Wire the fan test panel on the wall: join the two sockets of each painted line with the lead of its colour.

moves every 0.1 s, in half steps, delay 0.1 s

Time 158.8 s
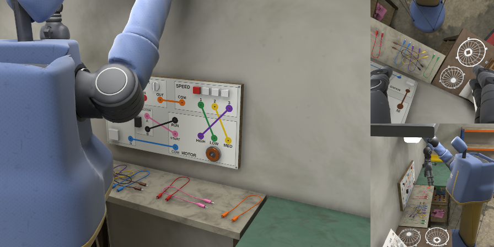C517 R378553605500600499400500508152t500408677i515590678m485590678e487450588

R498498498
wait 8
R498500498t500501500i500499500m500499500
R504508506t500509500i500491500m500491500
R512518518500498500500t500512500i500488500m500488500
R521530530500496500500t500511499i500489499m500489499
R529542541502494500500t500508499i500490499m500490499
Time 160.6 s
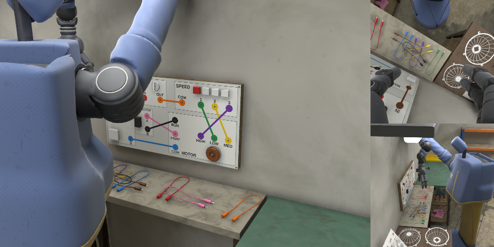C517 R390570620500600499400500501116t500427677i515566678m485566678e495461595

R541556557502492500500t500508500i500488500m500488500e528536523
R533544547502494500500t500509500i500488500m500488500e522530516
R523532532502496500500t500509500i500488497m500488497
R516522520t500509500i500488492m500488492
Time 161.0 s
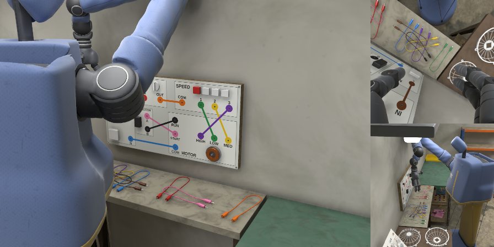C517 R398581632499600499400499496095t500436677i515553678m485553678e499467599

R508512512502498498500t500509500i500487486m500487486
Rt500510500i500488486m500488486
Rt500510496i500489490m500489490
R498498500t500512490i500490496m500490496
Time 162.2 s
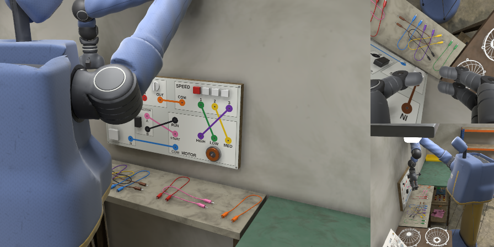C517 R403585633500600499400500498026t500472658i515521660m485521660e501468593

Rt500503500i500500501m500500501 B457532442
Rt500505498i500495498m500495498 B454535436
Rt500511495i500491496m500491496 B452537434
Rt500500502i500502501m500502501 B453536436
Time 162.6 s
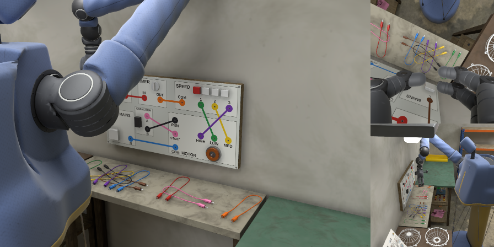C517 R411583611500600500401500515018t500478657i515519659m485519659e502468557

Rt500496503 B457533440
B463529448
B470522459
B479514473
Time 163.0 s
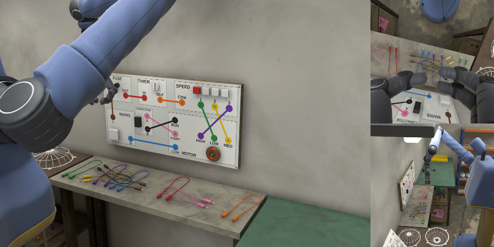C517 R417584589500600500405500533018t500479658i515520660m485520660e496469519

B490507487
hold
hold
hold
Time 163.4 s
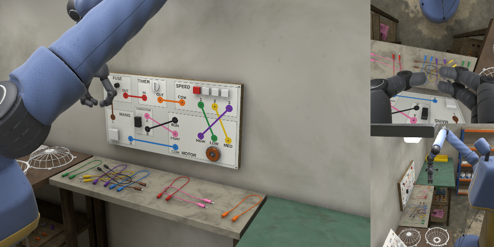C517 R419584583500600500407500538020t500478658i515521660m485521660e494469508

hold
R492504496500486500500
R496520500500470500500
R500536506500454500500
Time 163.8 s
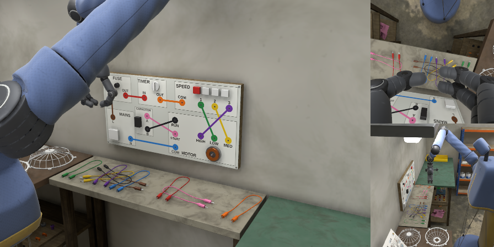C517 R418585582500600500406500533020t500478658i515521660m485521660e493469509

R502546508500438498500e498514518
R500556508500422498500e496512520
R498562508500410500500e498518524
R500566508502406500500e498522526
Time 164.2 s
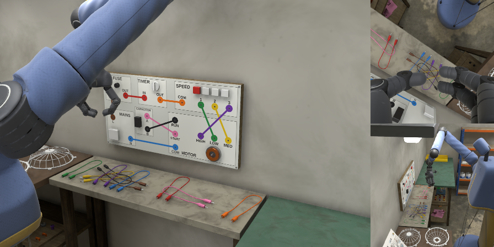C517 R419595584500600500401500487020t500478658i515521660m485521660e492472513

R500568508502404500500e496522526
R500566508500404500500e493524528
R502564508500406498500e493524528
R500566508502406498500e491524530
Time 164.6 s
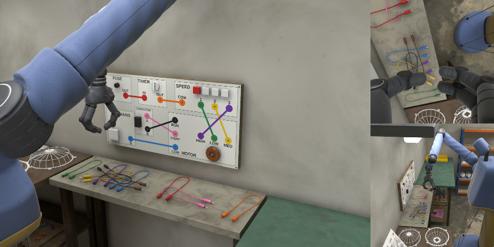C517 R419611586499600499435499424020t500478658i515521660m485521660e491476519

R500566508502406500500e491522530
R500566510502406500500e489522530
R500566508500406500500e485524532
R500566508500406500500e485526532
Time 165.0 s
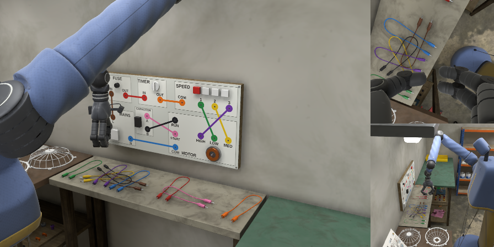C517 R420628589500600500511500401020t500478658i515521660m485521660e486481528

R500564510502408500500e483524534
R502560508502414500500e501542530
R500552506500424498500e515556526
R500542504500438500500
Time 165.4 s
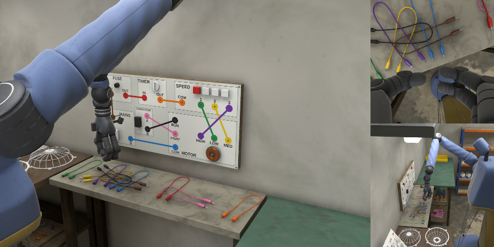C517 R420641591499600499566500425020t500478658i515521660m485521660e484486533

R500530502502456500500e506530514
R498516500502474498500e512526508
R496504500
R496498500500498500500
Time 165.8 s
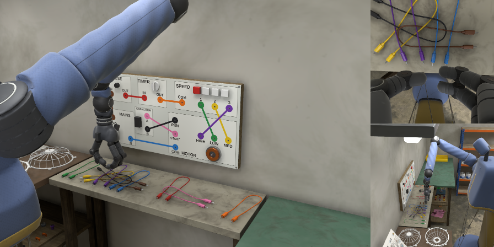C517 R421648591500600500588500452020t500478658i515521660m485521660e486494537

hold
R498498500
R504506500502502500500
R512518498502506502500
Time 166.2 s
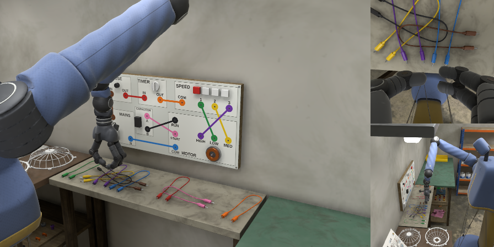C517 R421649592500600500588500453020t500478658i515521660m485521660e487495537

R526536498502512502500
R540554499504516504500e560572485
R544564499506518504500e578594477
R546570497506518504500e564586479
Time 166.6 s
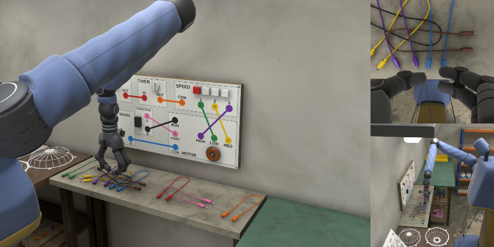C517 R427657592498600501584503446020t500478658i515521660m485521660e494503535

R534562499504516504500e546572485
R516550498504510502500e538574489
R506536500e528562493
R502528498e512544500
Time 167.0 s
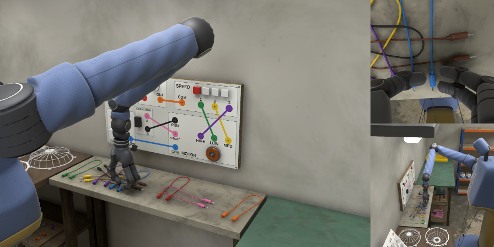C517 R434671592495600505578507437020t500478658i515521660m485521660e505520532

R500516500e504522502
Re502514502
hold
hold
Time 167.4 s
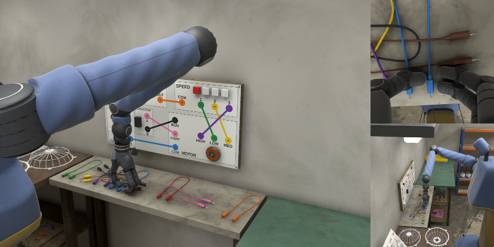C517 R435674592495600505577507437019t500478658i515520659m485520659e507525531

R498508500500500500500
Rm500502502
Rt500499501m500502503
Ri500502502
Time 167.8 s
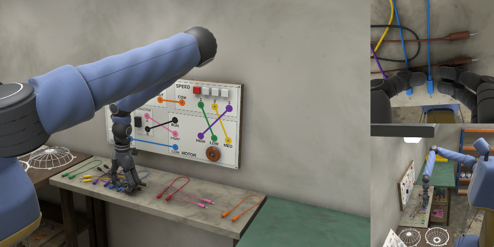C517 R435674592495600505577507437019t500478658i515520659m485520658e507525531

hold
Rm500503503
Ri500502503m500503504
Rt500506500i500497502m500497503
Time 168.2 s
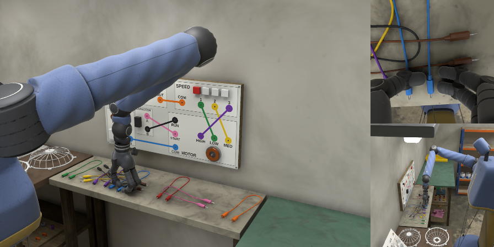C517 R435674592495600505577507437019t500478659i515520659m485520659e507525532

Ri500496501m500497502
Ri500495501m500496501
Rt500504500i500495500m500496501
R494508498i500496501m500496501
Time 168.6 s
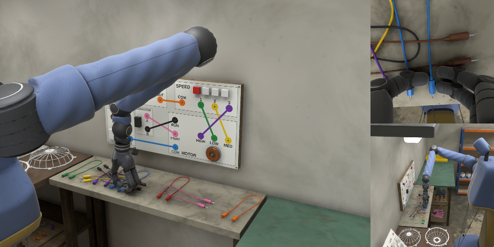C517 R435674592495600505577507437010t500483659i515515660m485516659e507525531

Rt500498500i500496501m500501501
Ri500496500m500502501
Ri500496500
Ri500496501
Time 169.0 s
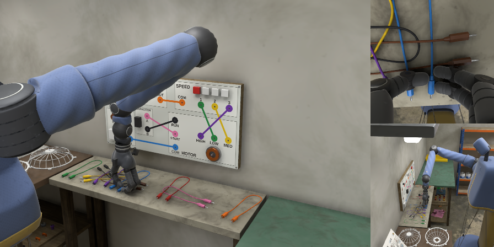C517 R435674592495600505577507437008t500482659i515511659m485515658e507525531

Ri500496501
Ri500496501m500502502
Ri500496501
Rt500504499i500499500m500500501
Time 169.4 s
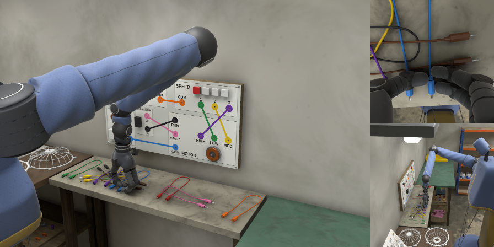C517 R435674592495600505577507437006t500482658i515506659m485515658e507525531

Rt500514493i500492495m500492497
Rt500522486i500486490m500485493
Rt500523484i500483488m500482491
R494496498t500521486
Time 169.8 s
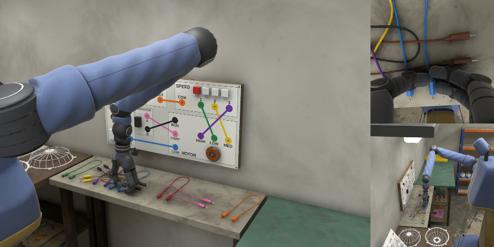C517 R435674592495600505577507437000t500487657i515504658m485515657e507525531

R494480498500502500500m500482492
R496454500500506500500t500520487i500484490
R498428504500512500500t500517489i500485492m500484493
R500408510498528500500t500514491i500487493m500486494e502448478
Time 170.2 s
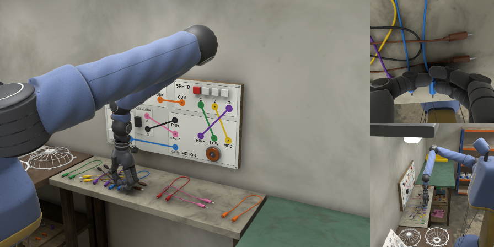C517 R435670592495600505576507435000t500488657i515504658m485515659e507522530

R502392520496552502500t500512493i500490494m500489495e502446476
R503384528496574504500t500514492i500488493m500487494e504452474
R505386534496588506500t500516490i500487492m500485493e504462476
R507390536496592506500t500519488i500485490m500483491e502466478
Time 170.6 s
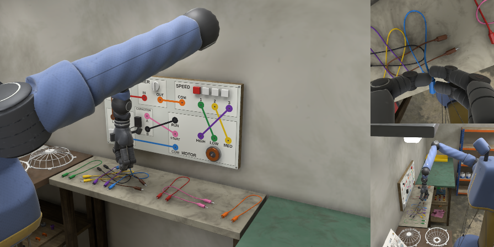C517 R436647596495600505547507412000t500487658i515503659m485515660e508510525

R507390536498594506500t500521485i500483488m500481489e502468480
R505388534498594508500t500523483i500481487m500479488e502470480
R505386534500594508500e500470480
R503382530502592506500e496466482
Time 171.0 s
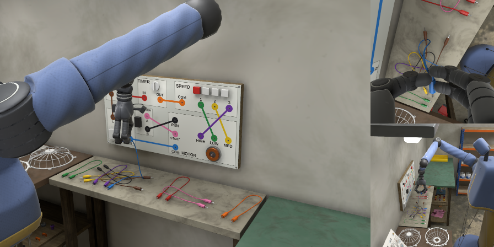C517 R438623604494600507477505403000t500488658i515503660m485514660e509502519

R502374524502588506500i500480486e492458482
R500372518502580504500e486454484
R498372514504574504500e482450482
R498370510504570502500e478446482
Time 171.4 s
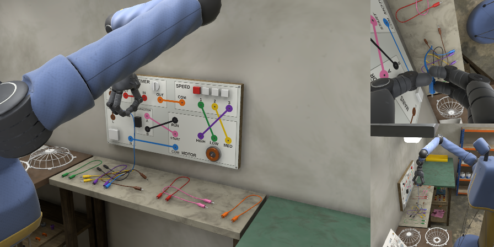C517 R439596610496599512421504439000t500488658i515503660m485514660e507492515

R498370508504568502500e472446487
R498372510504568502500e466444491
R498374510504568502500e458442495
R496382510504562500500e448430491
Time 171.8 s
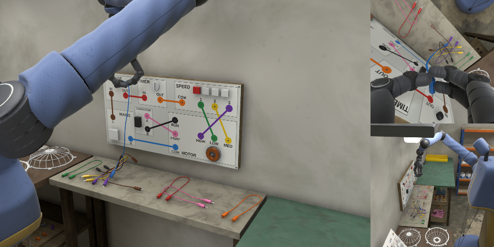C517 R440568612501599516401503488000t500488658i515503660m485514660e501479510

R496398508502552500500e432410479
R496418506502542498500e427408471
R496438502502532498500e438428475
R498460502502520498500e462456483
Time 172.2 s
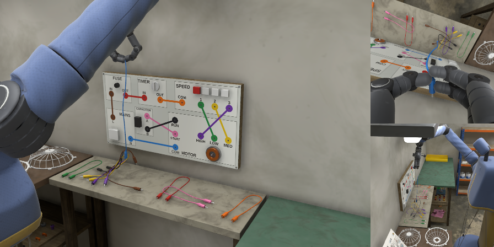C517 R440544614508598516405502532000t500488658i515503660m485514660e484457504

Re484484494
Rt500521485i500482488m500481489
R498500500t500518488i500485490m500484491
Rt500515490i500487492m500486493
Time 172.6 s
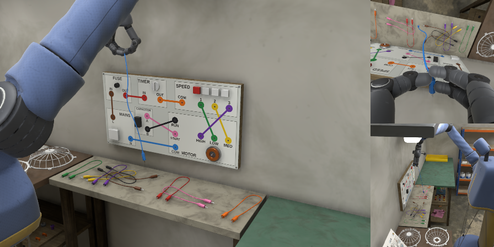C517 R440541615509598516407503537000t500488658i515503660m485514660e482455503

Rt500512493i500490494m500489495
hold
R492496498
R492496496
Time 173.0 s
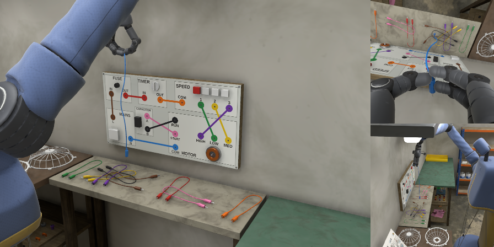C517 R440540615510598516407503537000t500487659i515503660m485514660e482454503

hold
R496496498
hold
hold
